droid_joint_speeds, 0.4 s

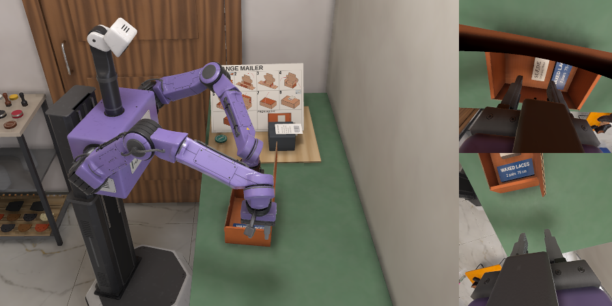R joints 135 3 -6 63 37 -89 -81, 614 -272 1007, -3 16 -99, 99 13 -1, 37. L joints 116 5 56 77 -32 -81 87, 529 -13 903, 1 0 -100, 11 -99 0, 52. Torso joints 688. Base. Camera 804 -1181 2000, -23 77 -60, 96 26 -3

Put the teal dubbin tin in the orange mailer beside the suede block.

[0.00, 0.00, 0.00, 0.00, 0.00, 0.01, -0.01, 0.61, 0.29, 0.75, -0.09, 0.97, -0.30, 0.13, -0.24, 0.45, 0.002, 0.000, 0.000, 0.000]
